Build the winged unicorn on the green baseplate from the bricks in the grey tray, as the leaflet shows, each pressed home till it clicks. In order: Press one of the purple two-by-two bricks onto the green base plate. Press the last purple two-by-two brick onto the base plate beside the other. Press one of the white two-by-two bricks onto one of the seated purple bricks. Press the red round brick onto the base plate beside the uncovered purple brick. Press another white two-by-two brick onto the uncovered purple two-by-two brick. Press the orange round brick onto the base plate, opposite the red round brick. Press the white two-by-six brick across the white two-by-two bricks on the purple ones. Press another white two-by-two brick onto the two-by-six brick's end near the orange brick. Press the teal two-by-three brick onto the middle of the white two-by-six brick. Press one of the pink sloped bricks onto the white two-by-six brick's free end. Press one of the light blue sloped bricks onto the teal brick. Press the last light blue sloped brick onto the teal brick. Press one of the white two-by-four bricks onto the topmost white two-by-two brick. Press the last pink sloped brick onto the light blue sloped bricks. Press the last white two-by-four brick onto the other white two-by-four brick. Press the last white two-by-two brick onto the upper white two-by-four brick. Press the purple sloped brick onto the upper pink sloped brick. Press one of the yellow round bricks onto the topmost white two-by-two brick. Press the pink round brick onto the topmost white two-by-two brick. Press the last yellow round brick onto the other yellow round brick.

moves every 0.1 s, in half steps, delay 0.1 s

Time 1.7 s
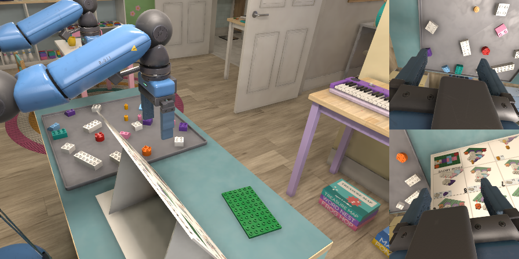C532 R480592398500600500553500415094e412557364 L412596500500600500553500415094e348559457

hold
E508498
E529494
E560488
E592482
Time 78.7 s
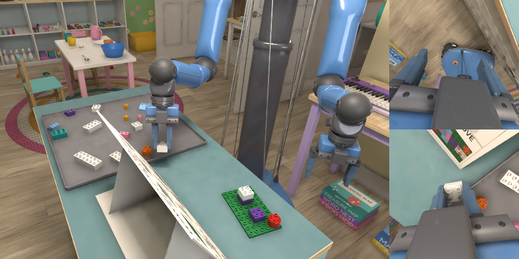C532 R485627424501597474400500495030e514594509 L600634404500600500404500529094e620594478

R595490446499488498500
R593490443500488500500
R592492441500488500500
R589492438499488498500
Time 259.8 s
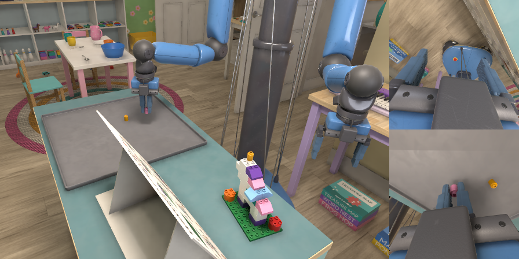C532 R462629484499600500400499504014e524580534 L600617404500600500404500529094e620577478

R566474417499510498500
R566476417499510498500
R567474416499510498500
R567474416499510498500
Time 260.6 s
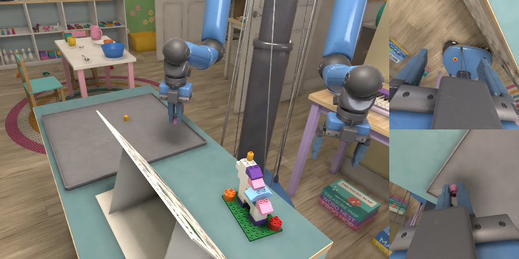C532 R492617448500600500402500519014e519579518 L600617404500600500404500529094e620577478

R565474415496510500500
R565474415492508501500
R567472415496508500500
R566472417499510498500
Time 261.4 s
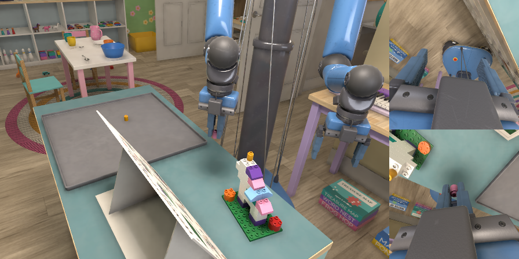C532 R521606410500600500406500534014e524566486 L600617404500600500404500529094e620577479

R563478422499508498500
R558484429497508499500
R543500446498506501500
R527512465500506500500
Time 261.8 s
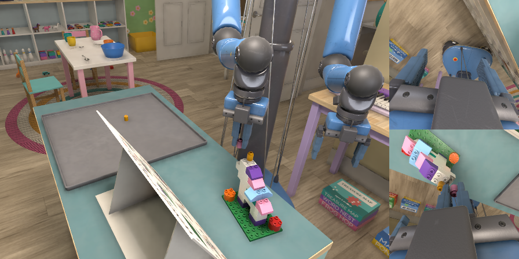C532 R535602394500600500408500539014e529555472 L600617404500600500404500529094e620577479

R513510484
hold
hold
hold
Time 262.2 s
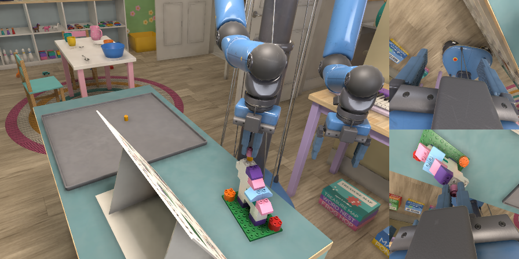C532 R538603391500600501409500541014e530553470 L600617403500600500404500529094e620577479

R500500500
hold
hold
hold
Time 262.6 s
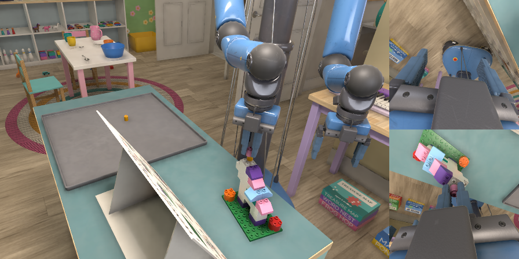C532 R537604391500600500409500541014e530553470 L600617404500600500404500529094e620577478

hold
R501512502
R501524502
R501526502
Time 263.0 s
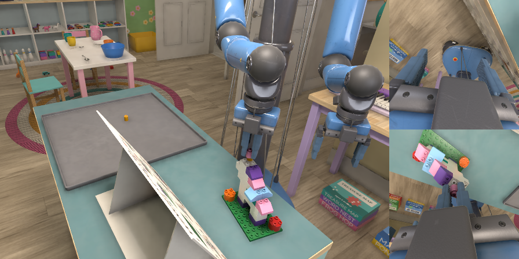C532 R538606391500600501409500541014e530553470 L600617404500600500404500529094e620577478

R500522500
R500514500
R500508500
R500506500
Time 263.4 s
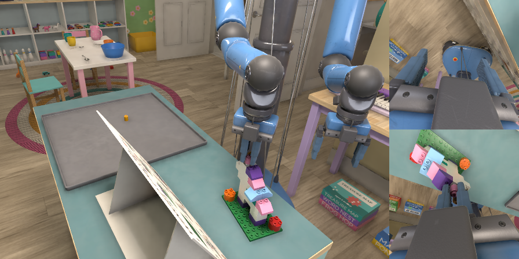C532 R538610391500600500409500541014e530553470 L600617404500600500404500529094e620577478

R498506501
hold
hold
R500504500500500500500
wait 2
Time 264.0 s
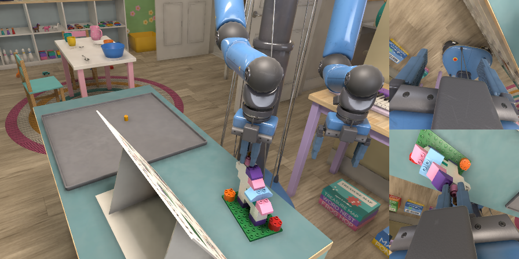C532 R538610391500600500409500541014e530553470 L600617404500600500404500529094e620577479

R498504501
R498506501
R500510500
R501510502
hold
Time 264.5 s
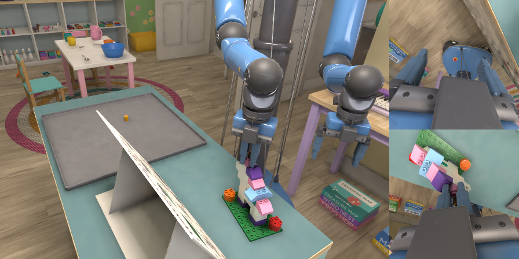C532 R537611391500600500409500541014e530553470 L600617404500600500404500529094e620577478

hold
R499504503
R499500503500500500510
R500500500500500500509
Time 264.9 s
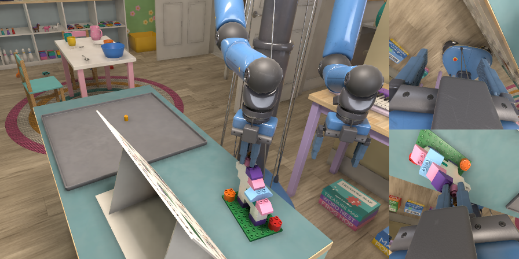C532 R537611391500600500409500541014e530554471 L600617404500600500404500529094e620577478

R500498500
hold
R500496500
R500476500
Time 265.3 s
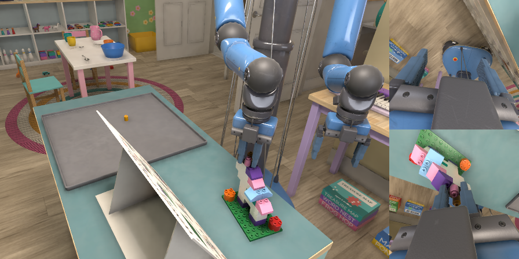C532 R537611391500600500409500541023e530554470 L600617404500600500404500529094e620577478

R497454503
R482448520
R464456538500500500508
R446482559
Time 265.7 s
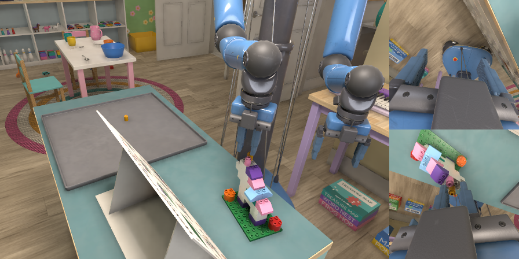C532 R535602394500600499409500541023e529555472 L600617403500600500404500529094e620577478

R434506572500502500500
R428520577498502501500
R427524575496502500500
R427526575494502500500
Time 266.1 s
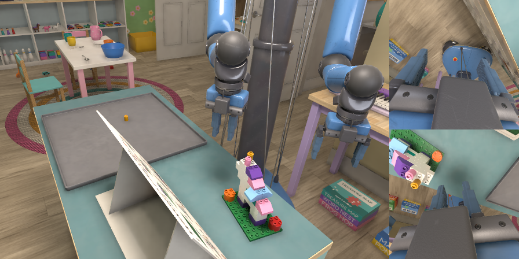C532 R518604411500600497409502542031e522568489 L600617404500600500404500529094e620577478

R429524574
R430524576499502503500
R430524576
R430524576
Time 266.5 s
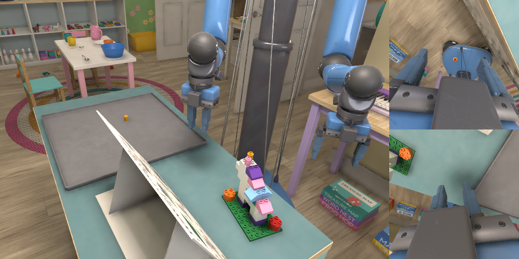C532 R502609428499600495410502543031e518575506 L600617404500600500404500529094e620577478

R429522574501500502500
R428522577505502502500
R428524577506502500500
R430524576506502500500
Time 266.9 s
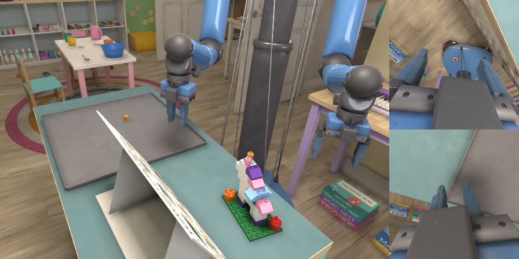C532 R488614443499600497410501544031e517578515 L600617404500600500404500529094e620577478

R430524576506502500500
R430522576
R430522576
R430524576
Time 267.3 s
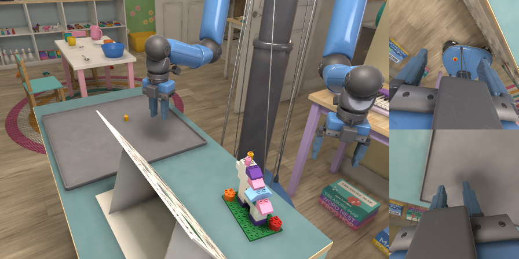C532 R472619460500600499411501545031e517579523 L600617404500600500404500529094e620577478

R430524576503502501500
R429522574
R427522575501502502500
R427524575
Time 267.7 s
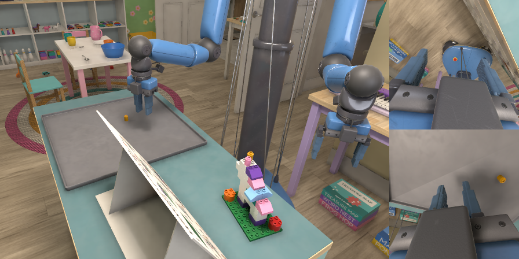C532 R455625479500600500411500546031e516580528 L600617404500600500404500529094e620577479

R429524574500502500500
R434528570
R439530562
R453532545
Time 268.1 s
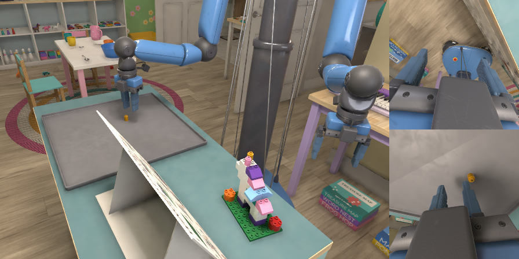C532 R440631495501600499411501547031e512579529 L600617404500600500404500529094e620577479

R472530527501502502500
R487518512
hold
hold
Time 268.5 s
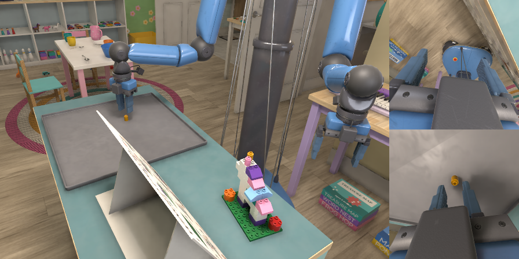C532 R436635498500600500412500547031e510579529 L600617404500600500404500529094e620577478

hold
R500500500
hold
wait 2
R500522500
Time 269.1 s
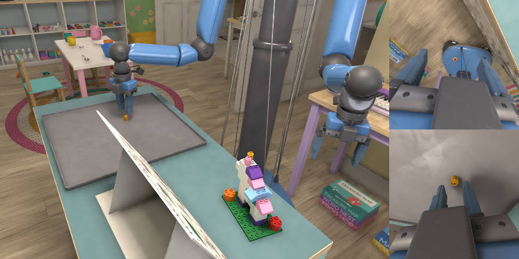C532 R436635498500600500412500547031e510579529 L600617404500600500404500529094e620577478

R498542501
R498544501
R498536501
R498522501
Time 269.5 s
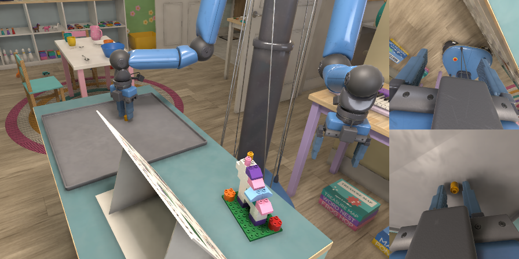C532 R436644498500600500412500547031e510579528 L600617404500600500404500529094e620577478

hold
hold
R500498500500500500469
hold
hold
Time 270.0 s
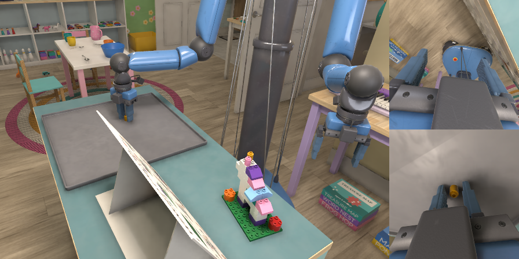C532 R436645498500600500412500547031e509579528 L600617404500600500404500529094e620577478

hold
hold
hold
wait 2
R500476500
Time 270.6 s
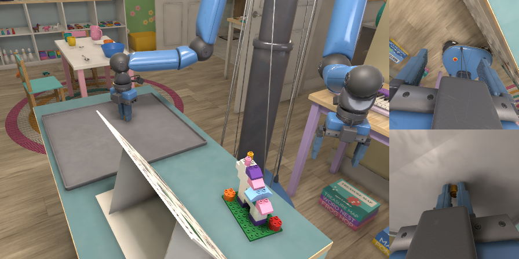C532 R436645498500600500412500547015e509579528 L600617404500600500404500529094e620577478

R505454496
R522446480
R542446461500498500500
R559456444
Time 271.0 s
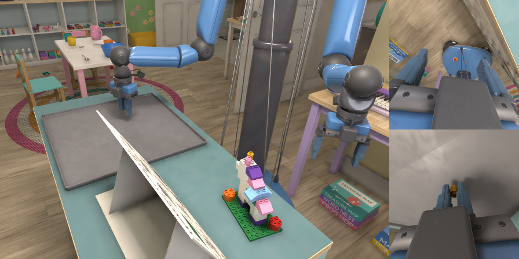C532 R439636495500600500412500547015e513579529 L600617404500600500404500529094e620577478

R568466433
R571472430
R572476428499498498500
R572478428
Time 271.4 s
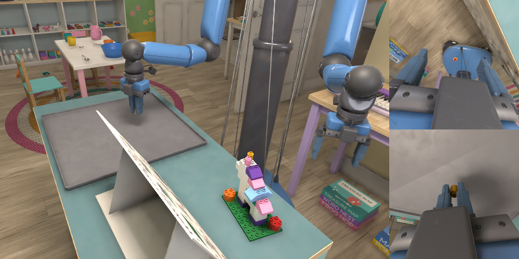C532 R454628481499600500411499546015e517580529 L600617404500600500404500529094e620577478

R573476429
R573474429499498498500
R572474428
R572476428
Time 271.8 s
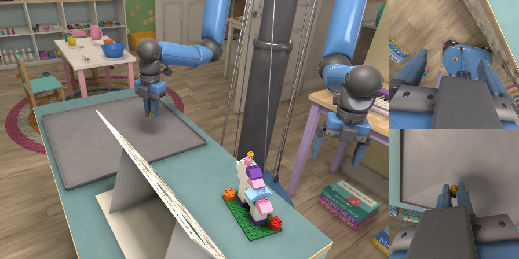C532 R470622465500600500411500545015e518580526 L600617404500600500404500529094e620577478

R572476428500498500500
R572474428
R572476428
R571476426494498500500
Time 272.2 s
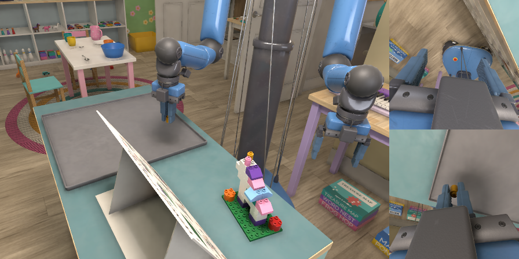C532 R486617449499600500410499544015e518579518 L600617404500600500404500529094e620577478

R572474423489498500500
R573474425
R572474428496498500500
R572474428
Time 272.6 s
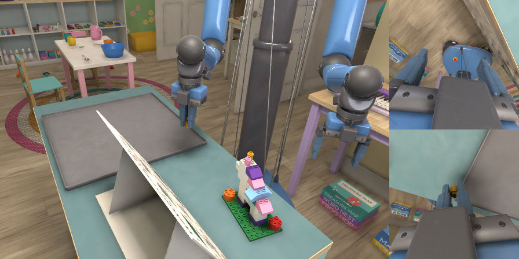C532 R502611433499600496410501543015e519576508 L600617404500600500404500529094e620577478

R570476428
R571476430499498498500
R573474429501498497500
R573474429506500498500
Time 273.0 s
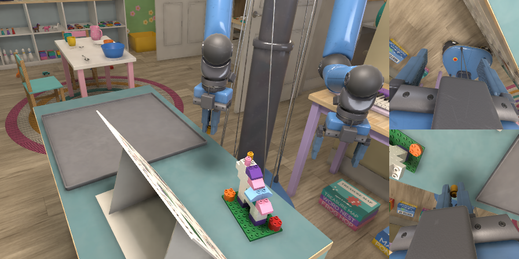C532 R518606417499600495409501542015e523571493 L600617404500600500404500529094e620577478

R572476432508500499500
R569480435
R562488440502498499500
R547500455
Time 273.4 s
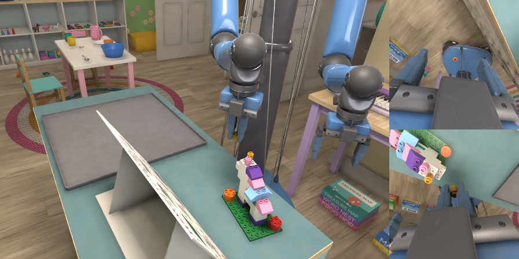C532 R534602402499600500409499542015e529560478 L600617403500600500404500529094e620577478

R531510470
R514510486
hold
hold
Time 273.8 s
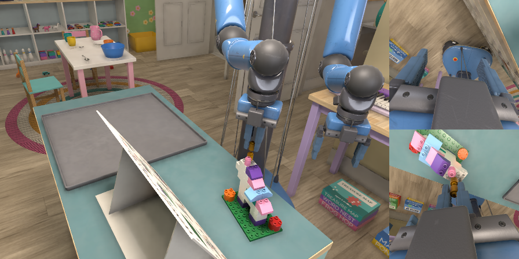C532 R540603396500600500409499541015e531557474 L600617404500600500404500529094e620577478

hold
hold
hold
hold
R500506500
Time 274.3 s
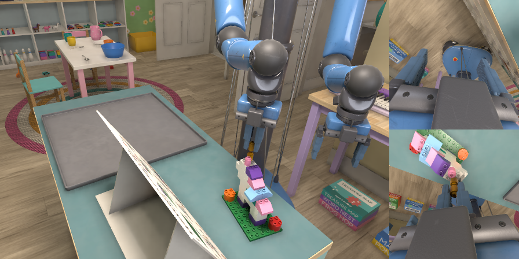C532 R540603396500600500409500541015e531557474 L600617404500600500404500529094e620577478

R501510502
R501510502
R500508500
R500506500
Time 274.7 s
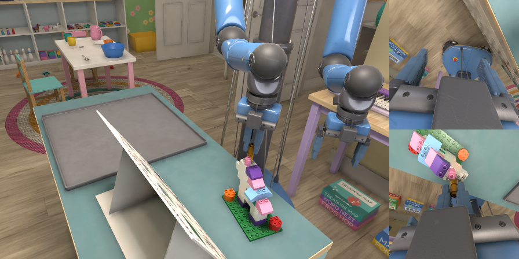C532 R540605396500600500409500541015e531558475 L600617404500600500404500529094e620577478

R500506500
hold
hold
R500504500
R500506500
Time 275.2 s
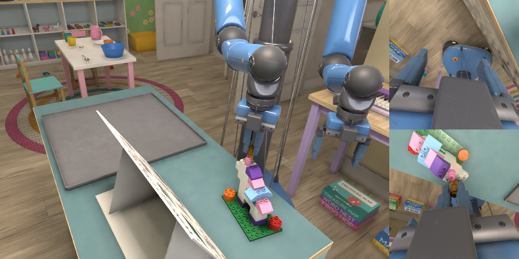C532 R540606396500600500409500541015e531558475 L600617404500600500404500529094e620577478

R500508500
R500508500
hold
hold
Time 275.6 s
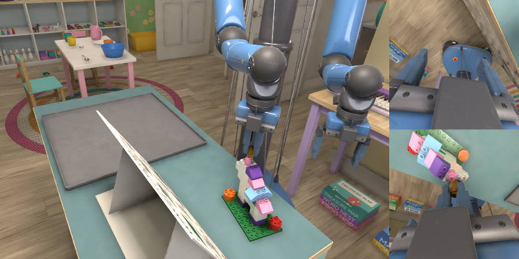C532 R540607396500600500409500541015e531558475 L600617404500600500404500529094e620577478

R500504500
R500500500500500500510
R500500500500500500509
hold
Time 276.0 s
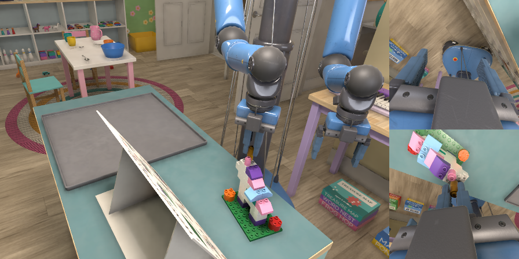C532 R540607396500600500409500541017e531558475 L600617404500600500404500529094e620577479

hold
R500494500
R501478502
R499460503497500499500
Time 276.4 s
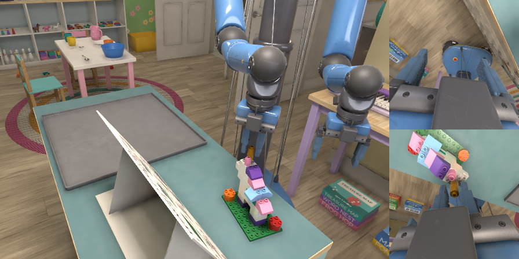C532 R540605396500600500409500541024e531558475 L600617404500600500404500529094e620577478

R491440506491500499500
R480426510484500498536
R464428523477500496500
R447440539475500497500
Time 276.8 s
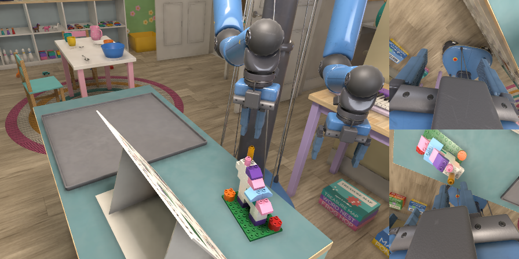C532 R535590398502599488409506541029e528562479 L600617403500600500404500529094e620577478

R433456549473500498500
R428468551473500498500
R431478548475500497500
R438486545480500498500
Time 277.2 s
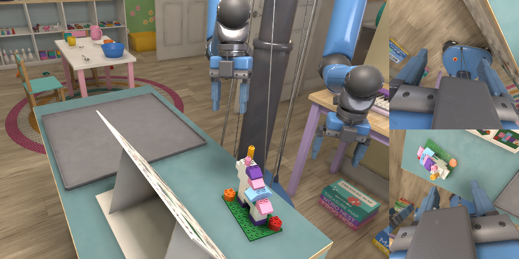C532 R521582409504595468409517538060e522571494 L600617404500600500404500529094e620577478

R452494535484500498500
R467496524488500498500
R483498511
hold
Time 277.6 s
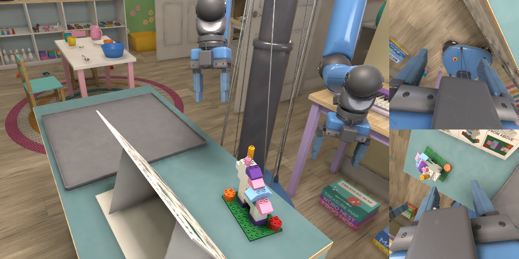C532 R513581415505591460409521536060e519574502 L600617404500600500404500529094e620577478

hold
hold
hold
hold
hold
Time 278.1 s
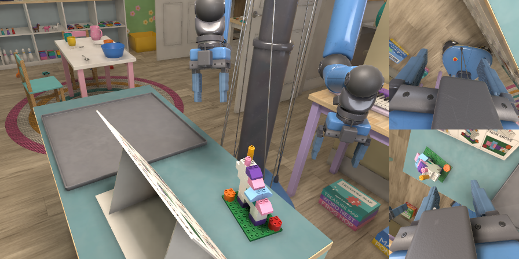C532 R513581415505592460409521537060e519574502 L600617404500600500404500529094e620577478

hold
hold
hold
hold
